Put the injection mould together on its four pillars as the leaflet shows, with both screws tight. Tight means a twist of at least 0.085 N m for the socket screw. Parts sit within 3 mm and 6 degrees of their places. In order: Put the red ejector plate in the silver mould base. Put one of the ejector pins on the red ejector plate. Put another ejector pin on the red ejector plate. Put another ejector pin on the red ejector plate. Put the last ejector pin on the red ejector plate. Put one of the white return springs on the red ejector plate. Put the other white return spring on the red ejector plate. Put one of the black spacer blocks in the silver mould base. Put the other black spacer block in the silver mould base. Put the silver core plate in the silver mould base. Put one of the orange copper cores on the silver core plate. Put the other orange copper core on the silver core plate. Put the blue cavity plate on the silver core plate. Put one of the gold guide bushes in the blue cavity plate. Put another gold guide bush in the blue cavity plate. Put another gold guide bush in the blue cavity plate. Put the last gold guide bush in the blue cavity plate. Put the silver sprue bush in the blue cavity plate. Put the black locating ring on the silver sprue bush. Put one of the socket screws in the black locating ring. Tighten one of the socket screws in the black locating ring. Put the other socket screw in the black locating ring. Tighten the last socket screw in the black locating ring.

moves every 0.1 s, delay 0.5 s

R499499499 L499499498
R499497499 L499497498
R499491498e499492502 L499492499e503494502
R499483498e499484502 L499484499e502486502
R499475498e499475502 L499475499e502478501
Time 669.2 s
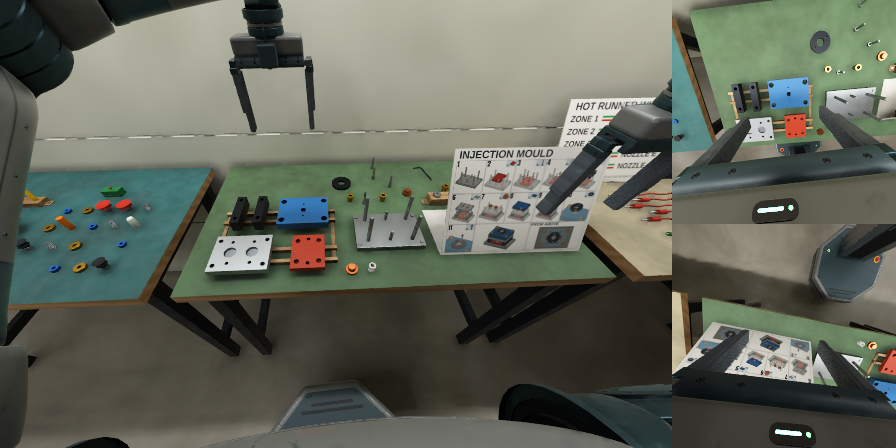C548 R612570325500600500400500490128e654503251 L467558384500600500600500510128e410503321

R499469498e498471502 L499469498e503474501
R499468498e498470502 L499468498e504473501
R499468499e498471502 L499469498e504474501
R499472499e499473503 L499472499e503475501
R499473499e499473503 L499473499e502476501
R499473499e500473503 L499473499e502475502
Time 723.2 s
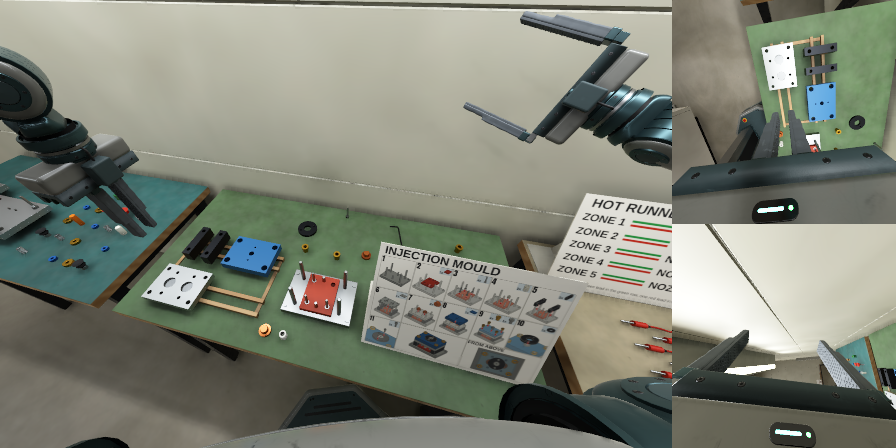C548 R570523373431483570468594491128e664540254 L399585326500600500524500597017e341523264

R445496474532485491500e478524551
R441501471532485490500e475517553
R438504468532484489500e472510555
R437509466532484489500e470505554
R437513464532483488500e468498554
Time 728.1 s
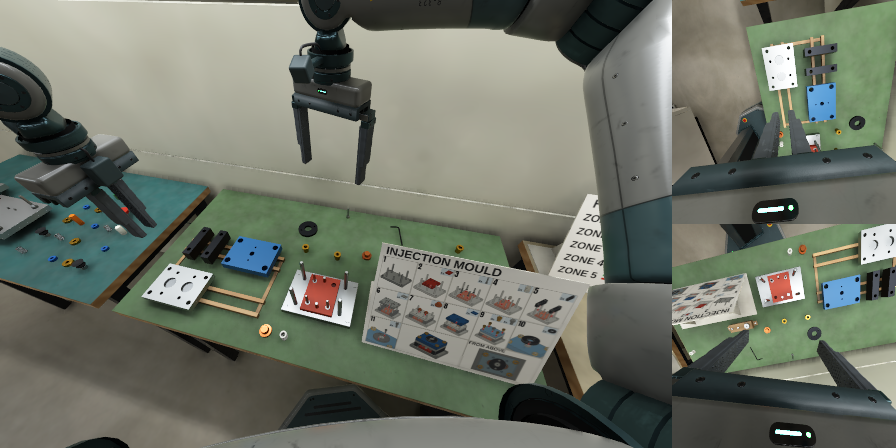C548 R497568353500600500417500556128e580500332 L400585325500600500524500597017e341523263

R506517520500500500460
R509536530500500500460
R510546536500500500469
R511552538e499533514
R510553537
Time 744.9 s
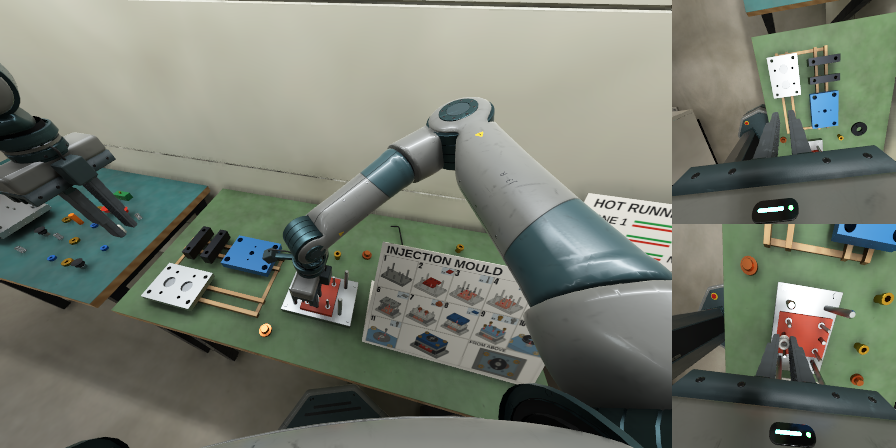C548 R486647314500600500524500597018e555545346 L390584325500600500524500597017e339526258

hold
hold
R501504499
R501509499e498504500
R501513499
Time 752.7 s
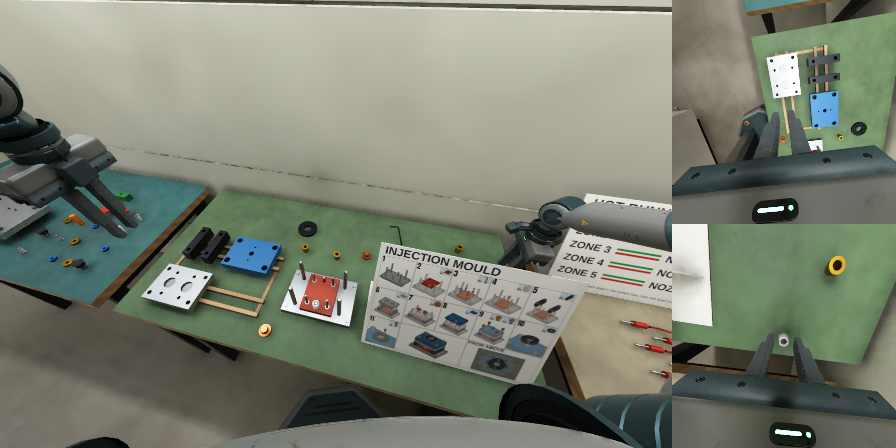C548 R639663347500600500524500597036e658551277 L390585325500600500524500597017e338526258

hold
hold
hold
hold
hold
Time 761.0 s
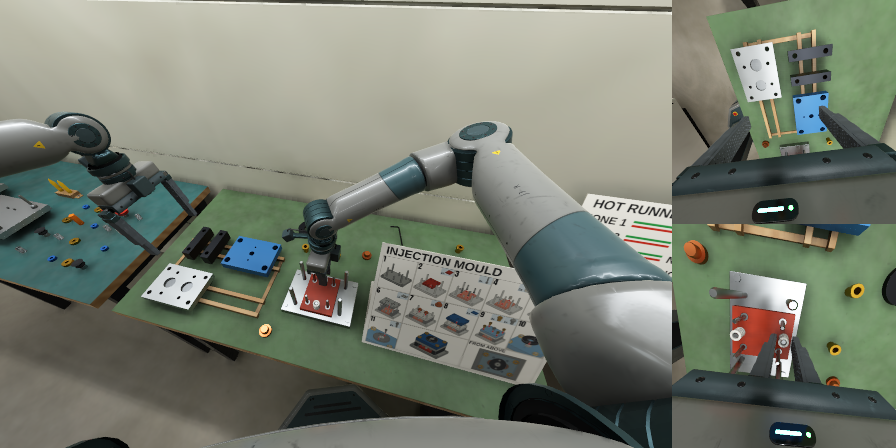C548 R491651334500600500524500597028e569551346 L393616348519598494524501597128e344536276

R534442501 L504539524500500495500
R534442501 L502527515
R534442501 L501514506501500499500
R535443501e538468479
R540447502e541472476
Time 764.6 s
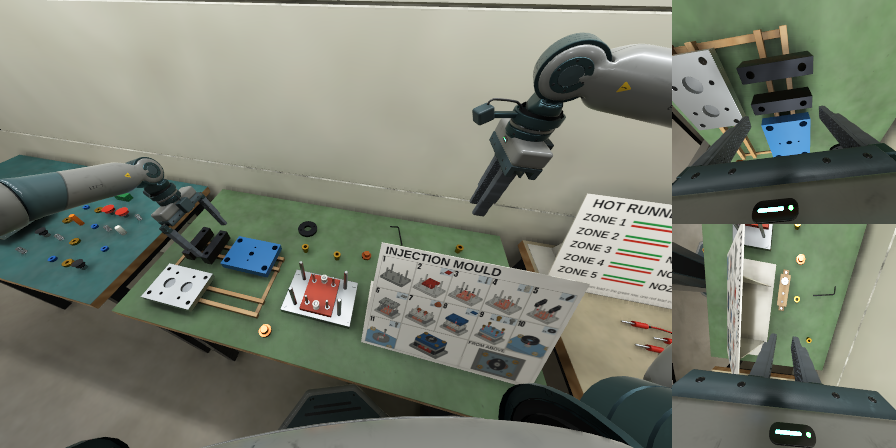C548 R579585342500600500524500597028e649527292 L394646368533594492524500597128e355553294

L497521498
L499523499
L500523499
L500519500
L500512499
hold
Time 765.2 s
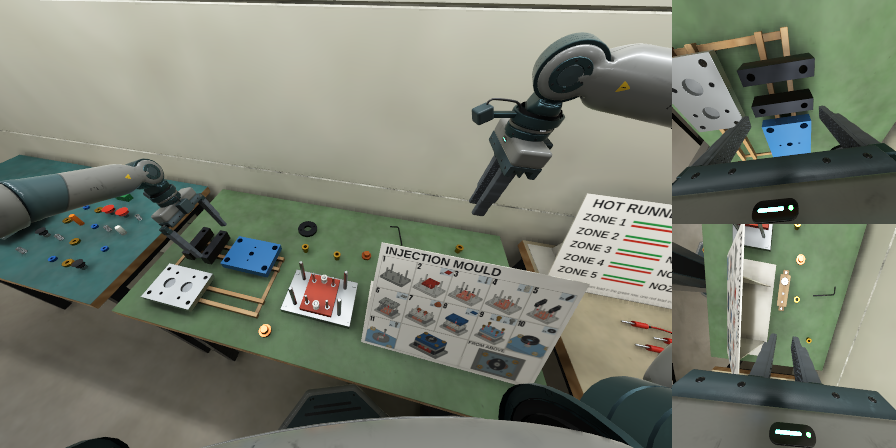C548 R579585342500600500524500597028e648527293 L393649368533594492524500597128e356555295

L500501498
hold
L500499499500500500460
L500499499500500500460
L500499499500500500460
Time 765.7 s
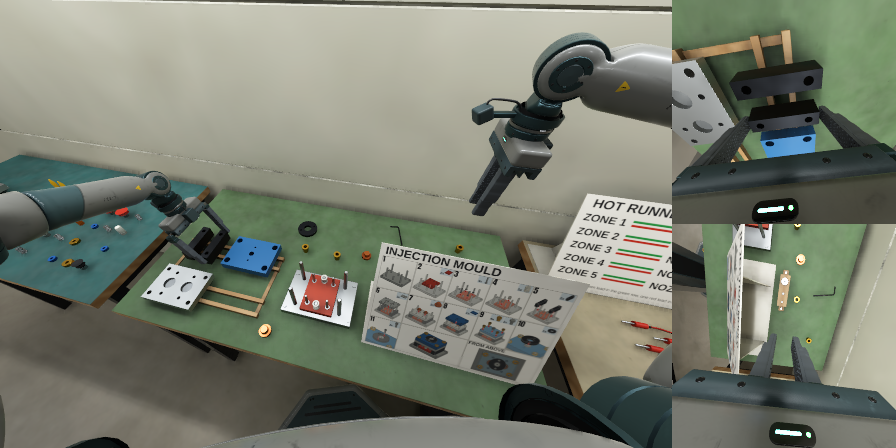C548 R579585342500600500524500597028e648527293 L393658368533594492524500597128e357560296

L500499499500500500490
L500499499500500500490
L500499499500500500490
hold
hold
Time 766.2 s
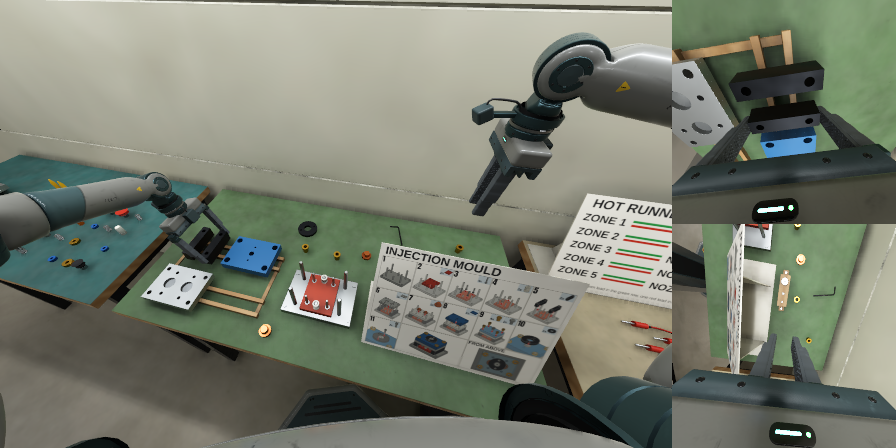C548 R579585342500600500524500597028e648527293 L393658368533594492524500597120e357560296

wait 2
L501491499
L503483498
L513471493
L527462488e494476495
R501499497 L541459482
L551464477
L557472475
L559477474
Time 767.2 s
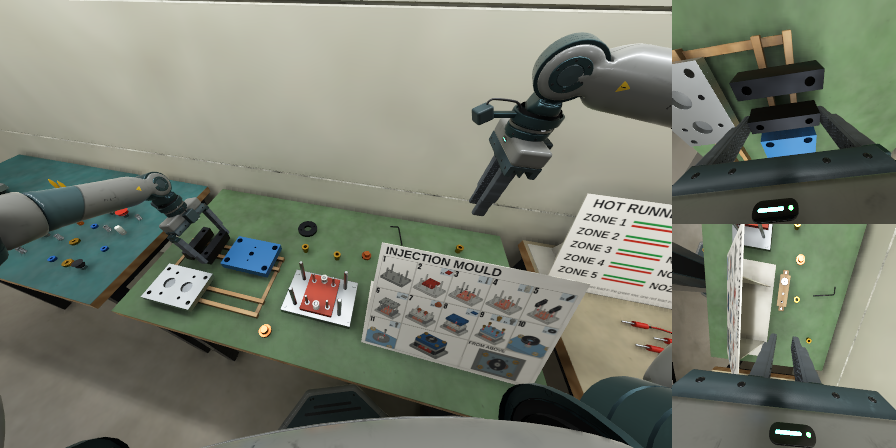C548 R579585342500600500524500597028e649527292 L393657367533594492524500597120e357559295

L559478474
Re498499502 L559478474e509487511
L560478473e512485514
L560478473e515486517
L559478473e516488518
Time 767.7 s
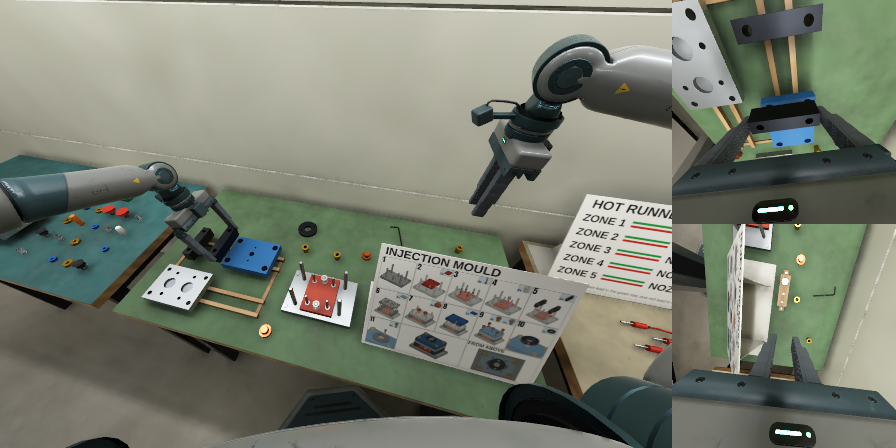C548 R579586341500600500524500597028e649527293 L412643359532594492524500597120e354549293

L559478474e520489521
L559479473e522487522
L559481473e527487525
L559481473e530487526
L560484473e536487529
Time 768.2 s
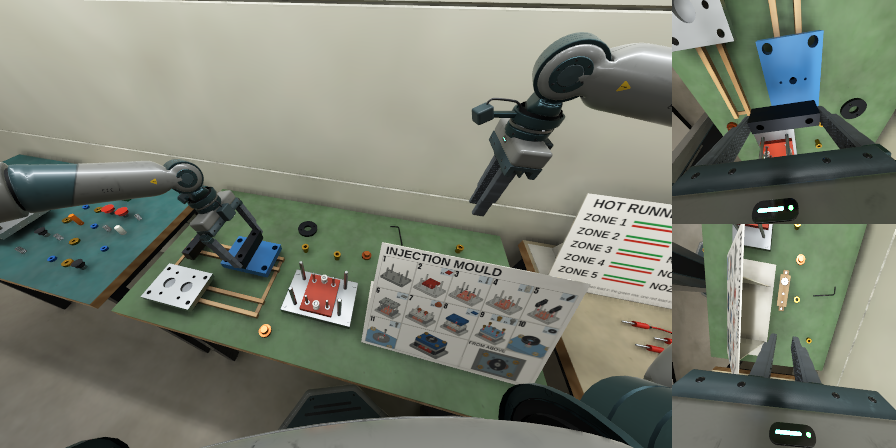C548 R579585341500600500524500597028e648526292 L438635348532594492524500597120e359543298

L560487473e540490530
L560490472e542492530
L560492472e547496530
L560493472e550495529
L558493473e553497527
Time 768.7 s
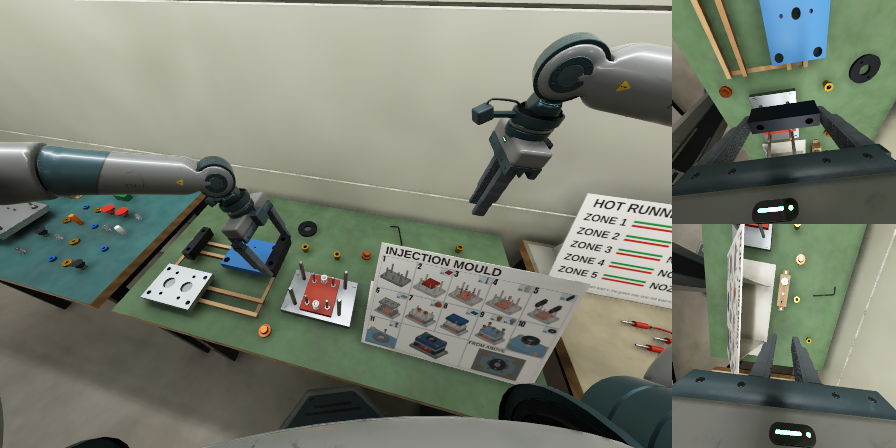C548 R579585342500600500524500597028e648526292 L461628338532594492524500597120e367538307

L554493475e550496523
L541496480e540500517
L525499487e525502510
L510500493e510503504
Le503503501
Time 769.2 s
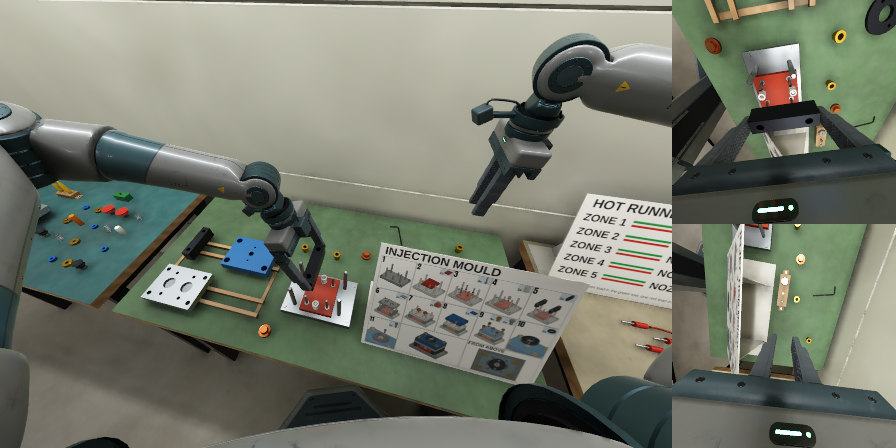C548 R579585341500600500524500597028e648526292 L488626327532594492524500597120e386534320

hold
hold
hold
L500497498
hold
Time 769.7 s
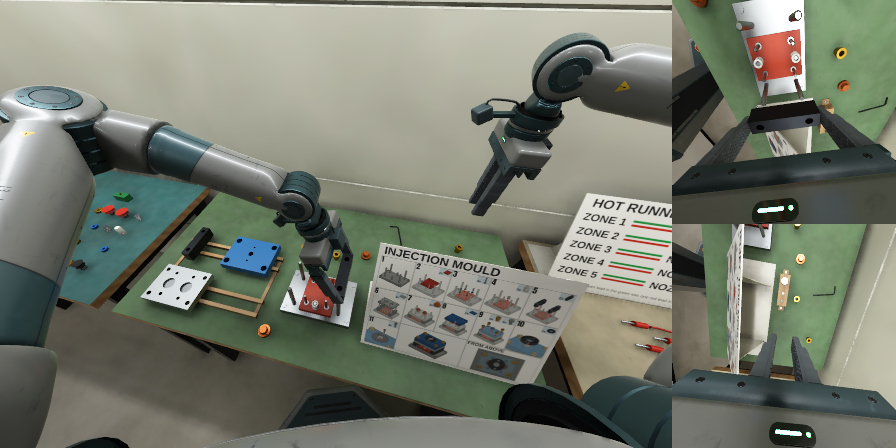C548 R579585341500600500524500597028e647526292 L504626320533594492524500597120e402534327

hold
hold
hold
hold
hold
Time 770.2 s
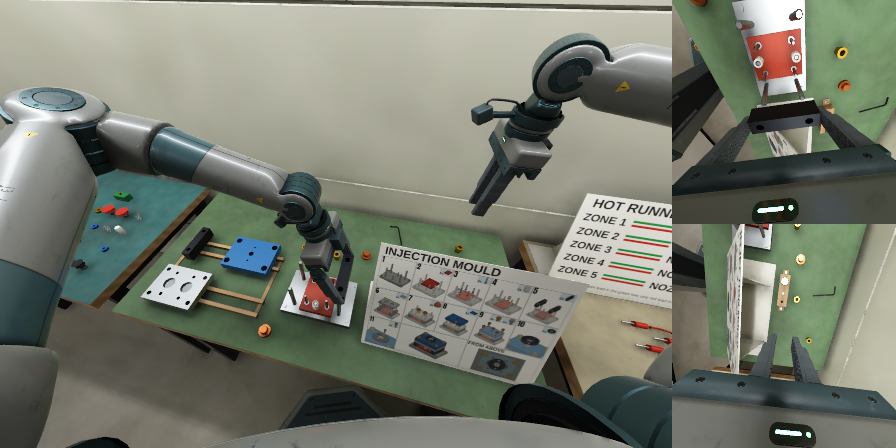C548 R579586341500600500524500597028e648526292 L504626320533594492524500597120e402534327

hold
L498503499
L497509499501500499500
L496514499
Re499501502 L497513499e499511501
L497511499e501507501
L498510499
L499513499
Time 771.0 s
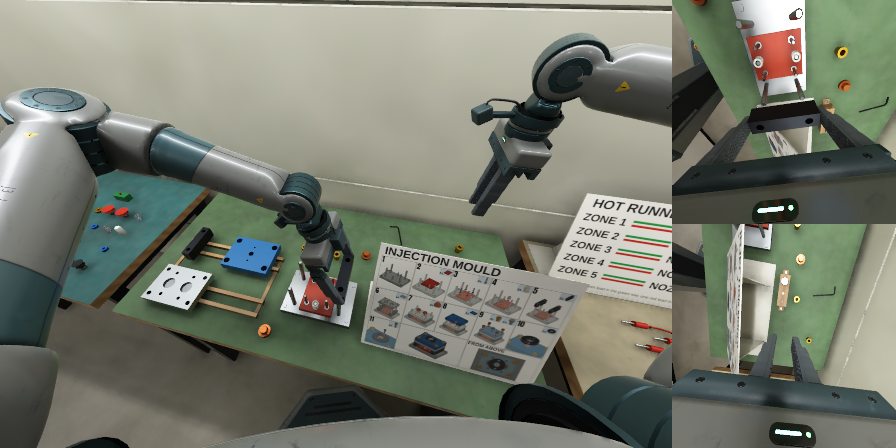C548 R579585342500600500524500597028e648526292 L504627320533594492524500597120e402536327

L499519499
L499525498
L499529499
L499530498
L499529498e504522501
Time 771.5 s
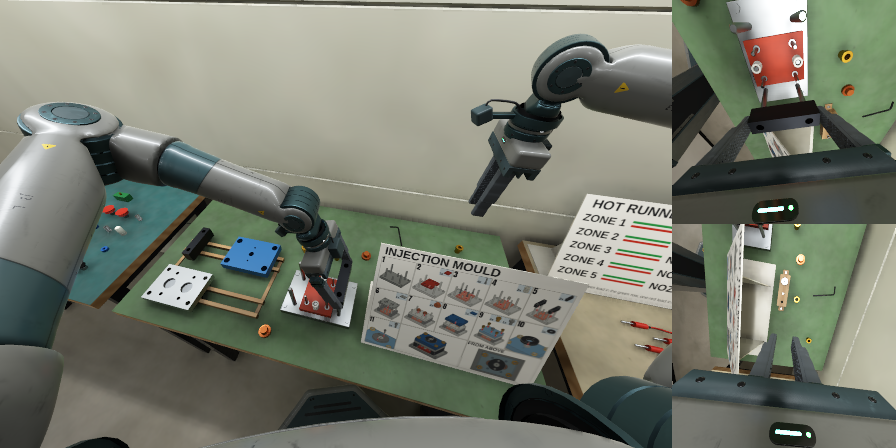C548 R579586341500600500524500597028e648526292 L504634320533594492524499597120e402539328

Re499502502 L499527498e504521501
L499524499e503518500
L499517499e502513500
L499510499
L499503498
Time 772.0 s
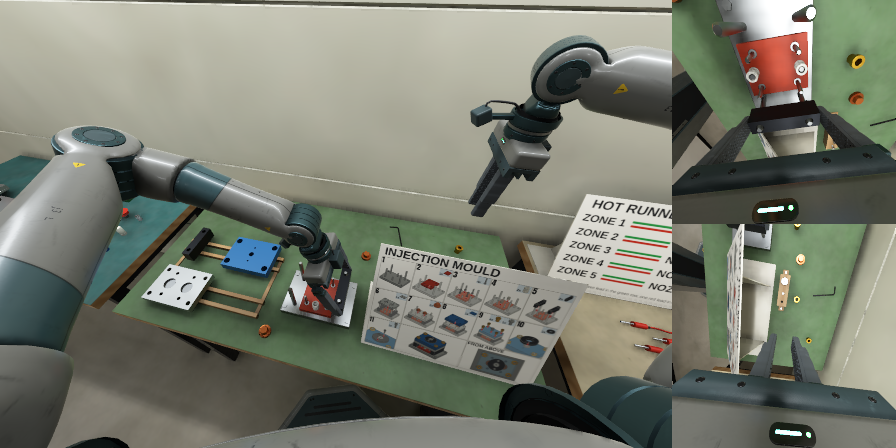C548 R579586341500600500524500597028e648527292 L504648320533594492524499597120e404551329

hold
hold
L499497499
L499497499
L499500499500500500510
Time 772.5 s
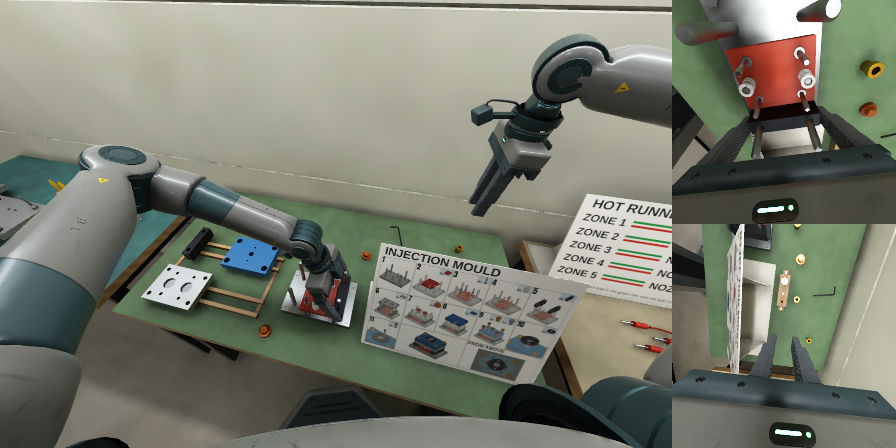C548 R579586341500600500524500597028e648526292 L504657320533594492524500597120e405556329

hold
hold
hold
L499495499
L499487499
L499472499
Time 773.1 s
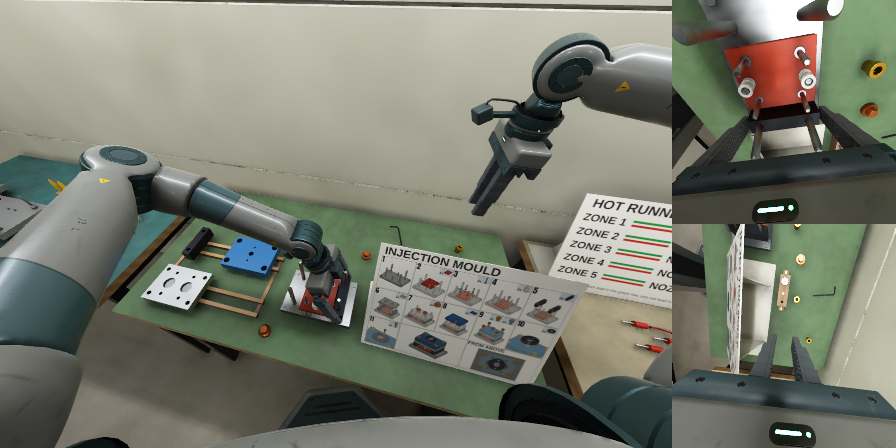C548 R579585342500600500524500597028e648526293 L504657320533594492524500597128e405556329

L499456498
L495445500e491460497
L487442503e485454493
L473453509500500502500e474460488
L456472515501500503500e465474483
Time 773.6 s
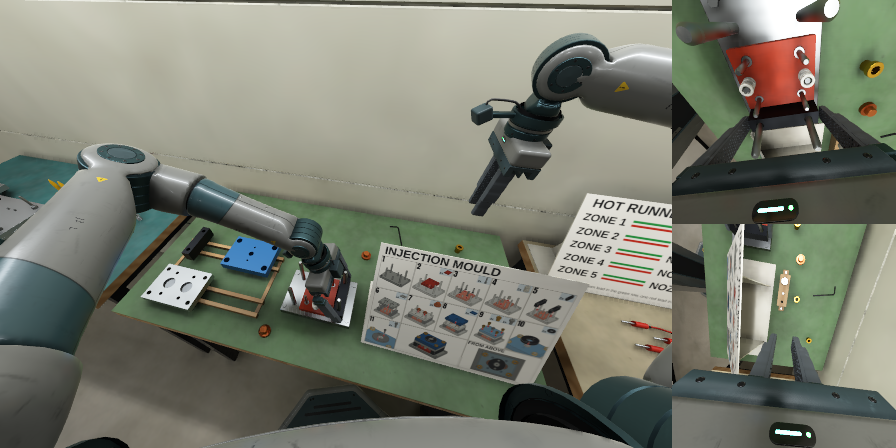C548 R579586342500600500524500597028e648526293 L504655320533594492524500597128e405556329

L443489521501500504500e458487479
L436498524501500505500
L434501525501500505500
L435502525501500505500
L435504524501500505500e463499475
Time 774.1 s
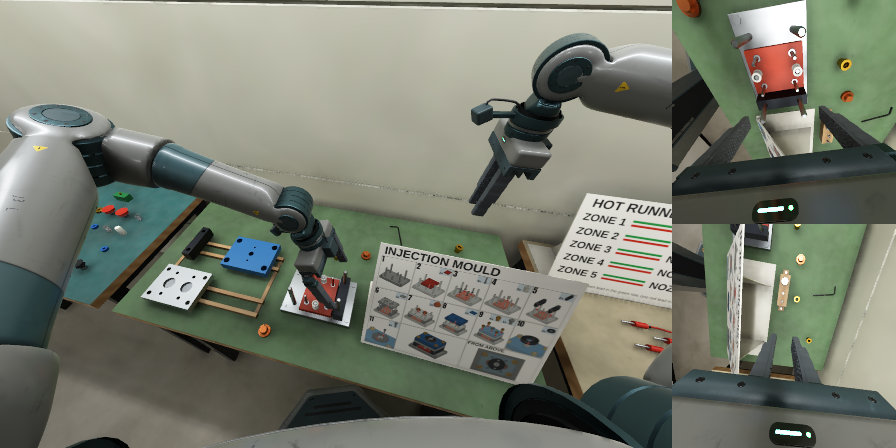C548 R579585342499600500524500597028e648526293 L496632323532595493524499597128e396537325

L435506524501500506500e467498476
L435507525501500506500e470500477
L435508525501500506500e473502478
L435508525501500505500e477504480
L435509525502500505500
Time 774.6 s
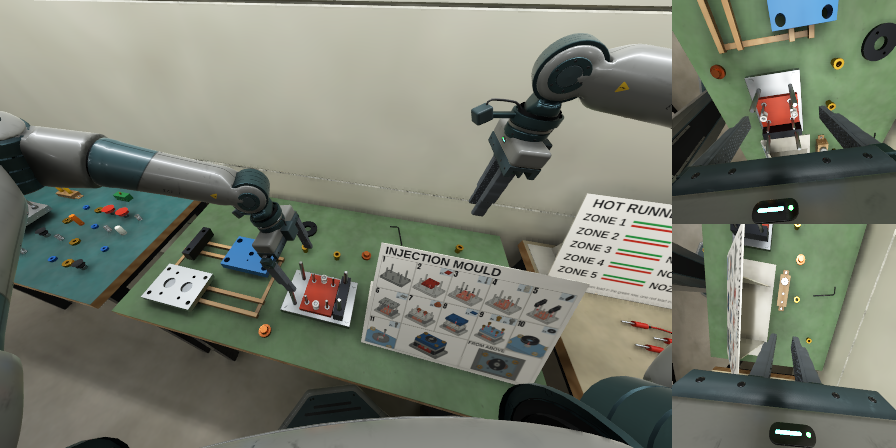C548 R579585342500600500524500597028e648527293 L472633333526596494524499597128e380535316

L435509525502500506500
L435509525502500506500
L435508524502500506500
L435508525502499505500e489505489
L436508525502500505500e492505492
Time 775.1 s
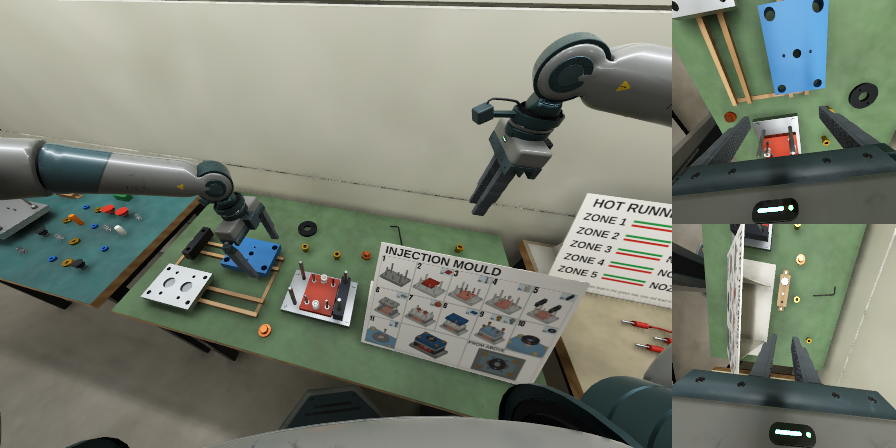C548 R579585342500600500524500597028e648526293 L441636346518598496524500597128e364536304

L436508525501500506500e495505495
L436509524501500506500e496508496
L435508524502499506500e498508499
L436508524502499505500
L438507524502500505500
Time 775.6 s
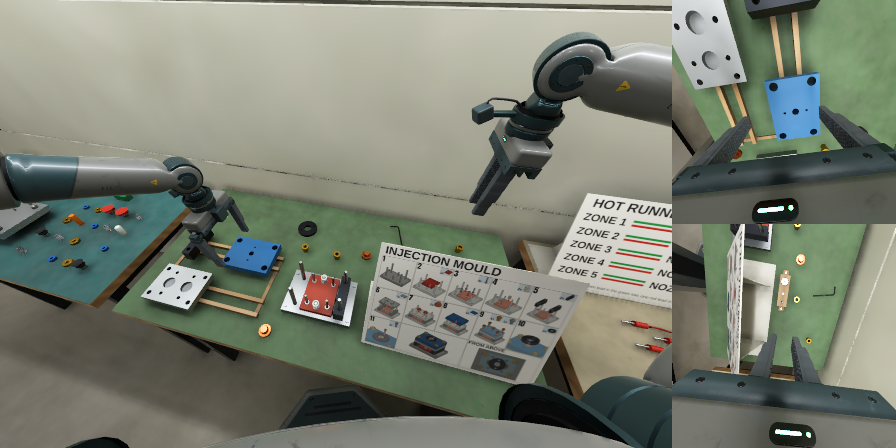C548 R579585342500600500524500597028e648527293 L413641357511599498524500597128e358539297

L448508521502500505500
L463509514
L480507508
L492504503
hold
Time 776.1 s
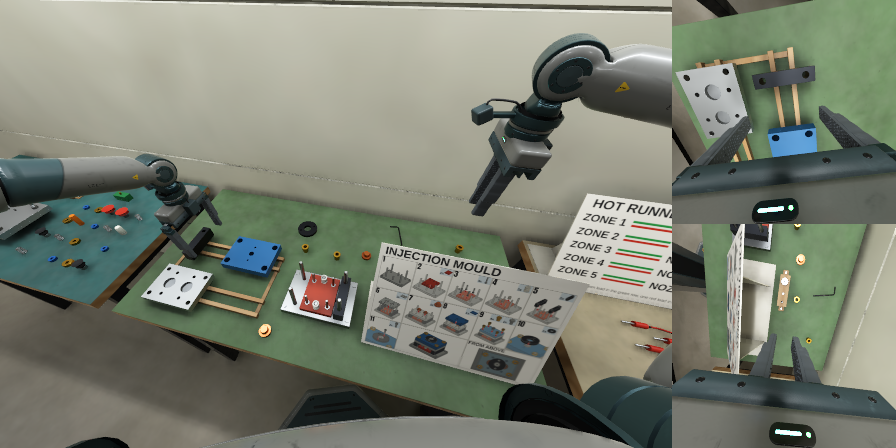C548 R579585342500600500524500597028e648527293 L388644367504600499524500597128e356541295

hold
hold
hold
hold
hold
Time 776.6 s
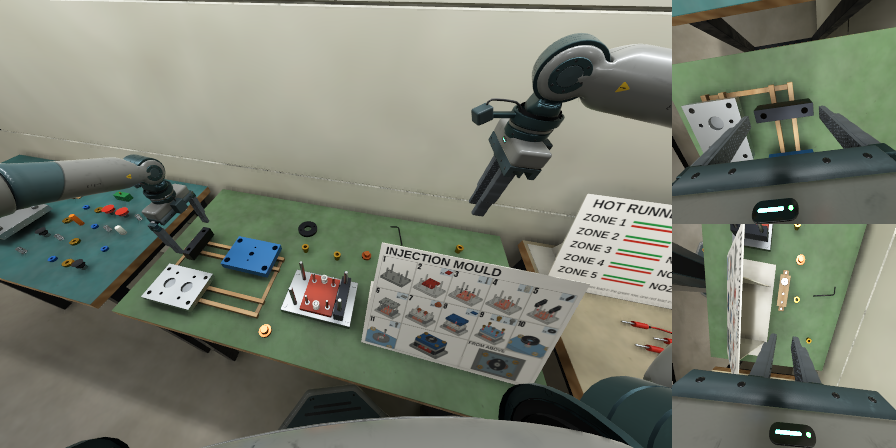C548 R579585342500600500524500597028e648527293 L375648372501600500524500597128e356545296

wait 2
L500506499500500501500
L500513499
L500521498
L500523499
L500522498
L500519499
L500512499
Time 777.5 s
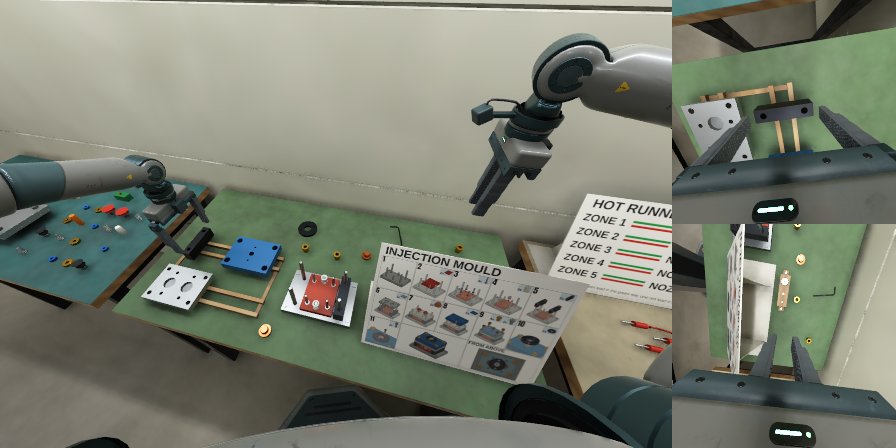C548 R579585342500600500524500597028e648527293 L375649372500600500524500597128e357546297

hold
hold
hold
L500499499500500500460
L500499499500500500460
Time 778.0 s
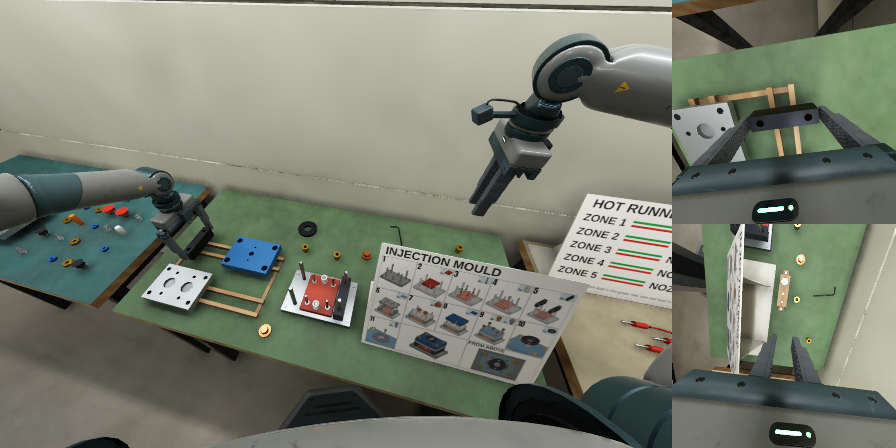C548 R579585342500600500524500597028e648527293 L375658372500600500524500597128e358551298

L500499499500500500460
L500499499500500500490
L500499499500500500490
L500499499500500500490
hold
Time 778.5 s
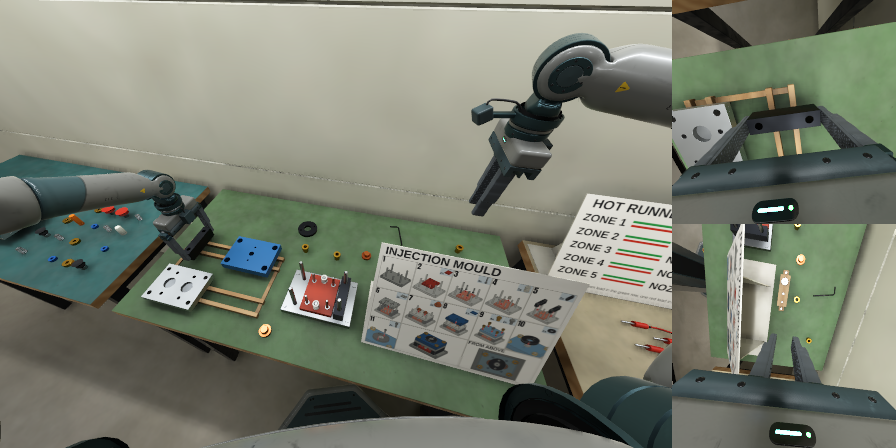C548 R579585342500600500524500597028e648527293 L375659372500600500524500597119e358551298

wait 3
L501491499
L504483497e500489501
L516474492
L532468485
L548466477
L556470473
L561475471e504482503
L562478471e509485509
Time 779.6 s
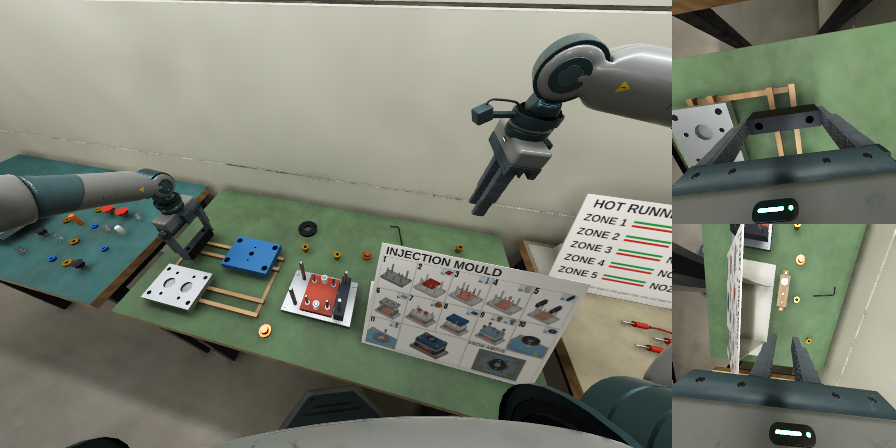C548 R579585341500600500524500597028e649526292 L376657371500600500524500597120e359550297

L562479471e512485512
L562479471e514486514
L562479471e518485517
L562479470e521486519
L563479470e524486521
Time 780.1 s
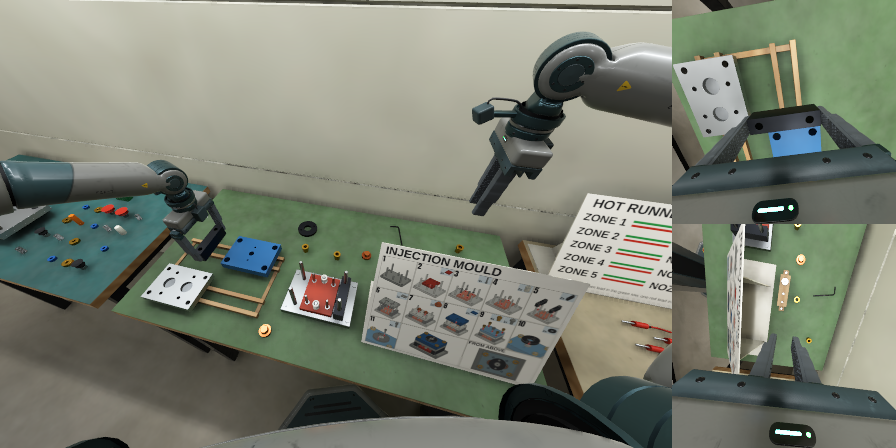C548 R579585341500600500524500597028e649526292 L397646362499600501524500597120e357541296

L562478471e528486523
L562479471e532486525
L561479471e533487525
L562479470e537488526
L561479470e541488526
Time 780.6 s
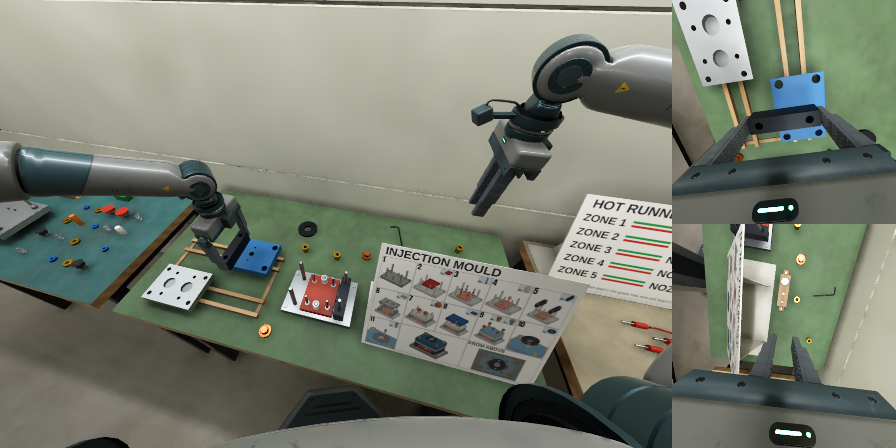C548 R579586341500600500524500597028e649526292 L424639350499600500524500597120e363534301

L560480470e545487526
L556482472e546489524
L543488478e536493518
L528494485e524498512
Le510501505
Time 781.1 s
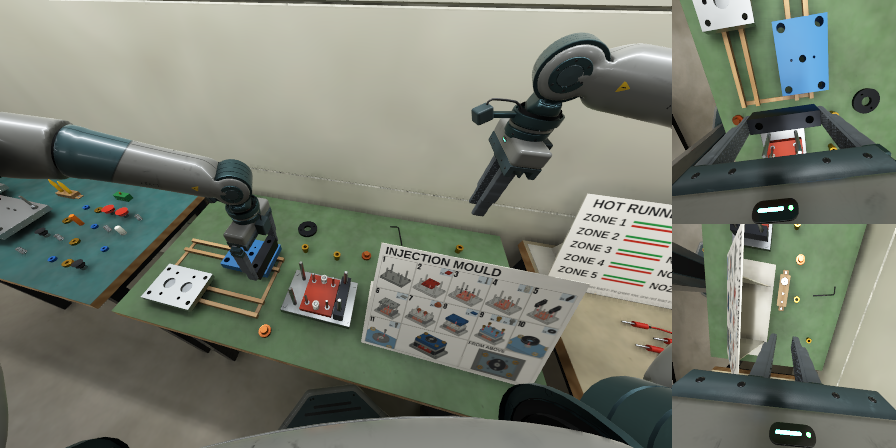C548 R579585341500600500524500597028e648526292 L453630336499600500524500597120e379527314

L503498497
hold
hold
L500496498
hold
